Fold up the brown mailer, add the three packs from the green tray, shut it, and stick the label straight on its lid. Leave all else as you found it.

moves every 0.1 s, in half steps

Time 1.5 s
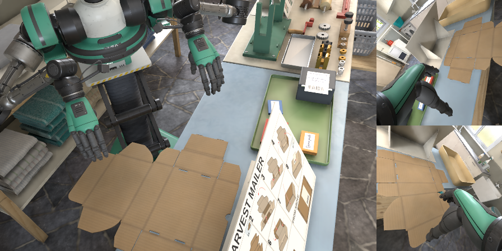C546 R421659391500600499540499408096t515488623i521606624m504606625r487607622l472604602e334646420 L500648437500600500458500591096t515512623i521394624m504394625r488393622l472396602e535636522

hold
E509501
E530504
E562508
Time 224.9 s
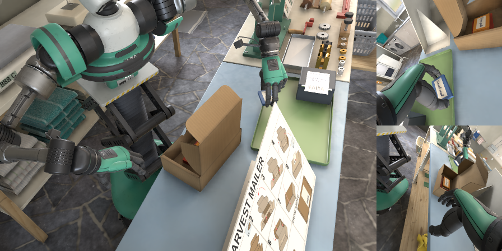C546 R441665364500600500576500566070t515504624i521590625m504589625r487590622l472592608e357645382 L554678447501600500486500599064t515493624i524414626m506414625r490458556l478458551e533621553

L452488489501462502500
L452488489500464500500
L453488491500464500500
L453488491500462500500
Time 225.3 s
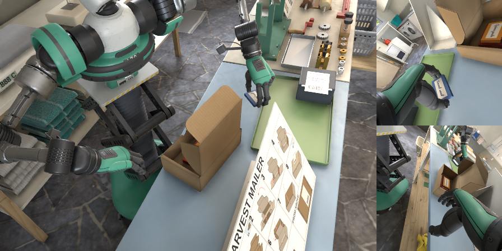C546 R441665364500600500576500566070t515504624i521590625m504589625r487590622l472592608e357645382 L544675445501600500459500591064t515493624i524414626m506414625r490458556l478458551e533620552

L453488491500462500500
L452488489501462502500
L452488489501462502500e515478456
L453488491501464502500e514474452
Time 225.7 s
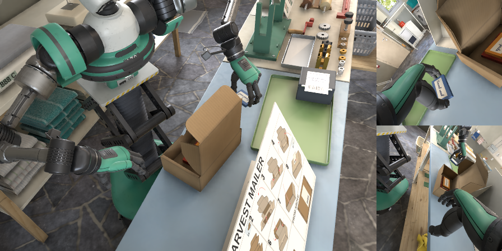C546 R441665364500600500576500566070t515504624i521590625m504589625r487590622l472592608e357644382 L533673443500600500435500576064t515493624i524414626m506414625r490458556l478458551e536617545

L453488491500464500500e512474443
L453490491500462500500
L450488487501462502500
L444490485501466502500
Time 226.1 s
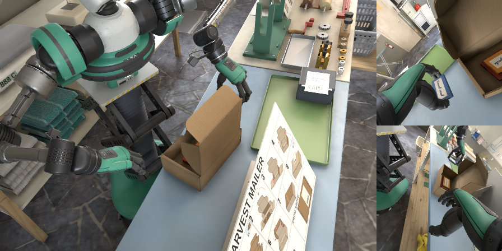C546 R441665364500600500576500566070t515504624i521590625m504589625r487590622l472592608e357645382 L523670440500600500416500554064t515493624i524414626m506414625r490458556l478458551e538611531

L426492478500476500500
L409494469503488500500e492474390
L403498461503500500500e484474389
L406498456500510500500e477482400
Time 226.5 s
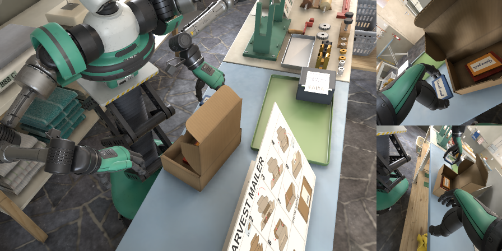C546 R441665364500600500576500566070t515504624i521590625m504589625r487590622l472592608e357644382 L504669433501600500411501545064t515493624i524414626m506414625r490458556l478458551e537606509

L419500449500514500500e471490409
L433500438500516503500e468494419
L453500428500514503500
L473500425500510500500
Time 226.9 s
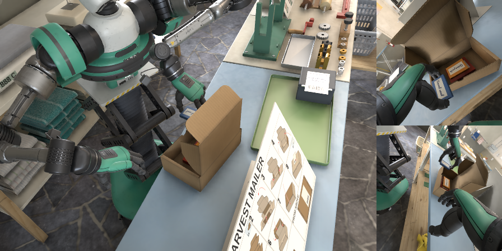C546 R441665364500600500575500566070t515504624i521590625m504589625r487590622l472592608e357645382 L489669420500600501416500554064t515493624i524414626m506414625r490458556l478458551e530605490

L493500425
L508502428498502501500
L530504440
L542506453
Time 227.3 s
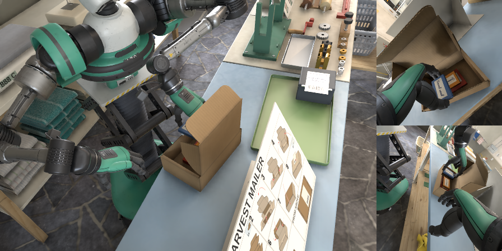C546 R441665364500600500576500566070t515504624i521590625m504589625r487590622l472592608e357645382 L490669405500600501417500556064t515493624i524414626m506414625r490458556l478458551e526607482

L532506473e501500502
Le498494501
hold
hold
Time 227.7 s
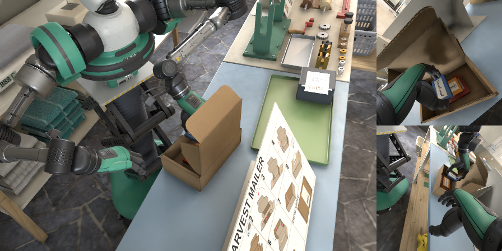C546 R441665364500600500576500566070t515504624i521590625m504589625r487590622l472592608e356644383 L494670401500600500417500556064t515493624i524414626m506414625r490458556l478458551e526607482

L501500502
hold
L503498500
hold
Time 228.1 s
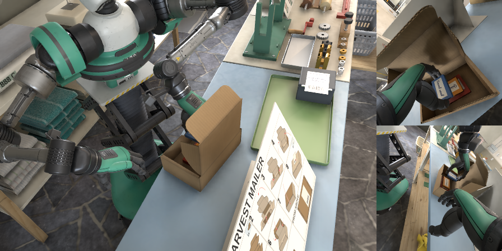C546 R441665364500600500576500566070t515504624i521590625m504589625r487590622l472592608e356644383 L495670401500600500417500556064t515493624i524414626m506414625r490458556l478458551e526607482

hold
Li500509499m499509499r500499499
hold
hold
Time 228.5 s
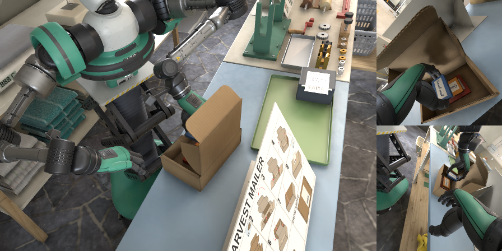C546 R441665364500600500576500566070t515504624i521590625m504589625r487590622l472592608e356644383 L495670401500600500417500556064t515493625i524414625m506414625r490457556l478458551e526607482

L503524498
L505548494
L505558494
L505554494
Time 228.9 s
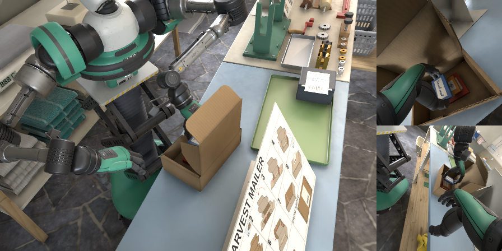C546 R441665364500600500576500566070t515504624i521590625m504589625r487590622l472592608e356644383 L496680400500600501417500556064t515493625i524414625m506414625r490457556l478458551e526611481

L503544498
L500528500
L498514501
hold
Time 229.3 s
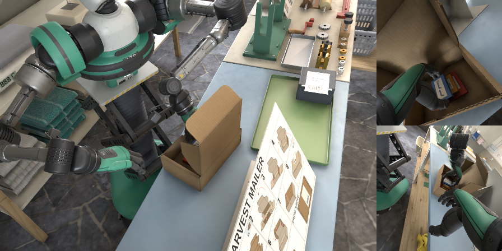C546 R441665364500600500576500566070t515504624i521590625m504589625r487590622l472592608e356644383 L496685400501600500417501556064t515493624i524414625m506414625r490457556l478458551e526615480

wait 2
Lt500490500i500504500m500504500
Lt500499500i500499500m500500501
Lt500501500m500499500
Lt500502500i500499500m500499500
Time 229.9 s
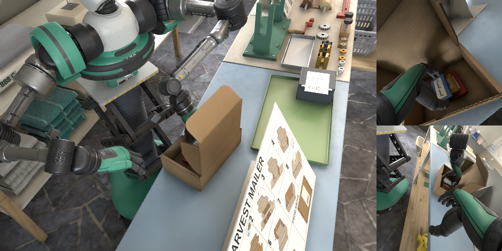C546 R441665364500600500576500566070t515504624i521590625m504589625r487590622l472592608e356644383 L496685400500600500417500556067t515495624i524413625m506412625r490457556l478458551e526615479

Lt500502500i500498500m500498499
Lt500502500i500497500m500498500
Lt500506500i500493500m500494500r500502504l501502502
Lt500504500r500501504l500501502
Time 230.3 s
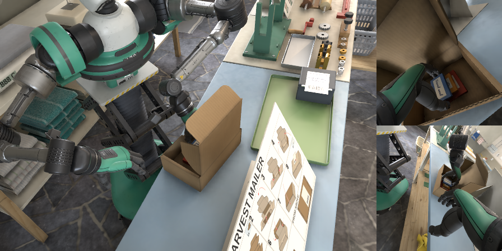C546 R441665364500600500576500566070t515504624i521590625m504589625r487590622l472592608e356644383 L496686400500600500417500556077t515500624i524407625m506408625r490458558l478459552e526615479

Li500497500r500502507l500501504
Ll500501503
Lr500500504l501502504
Lr500500502l501502503
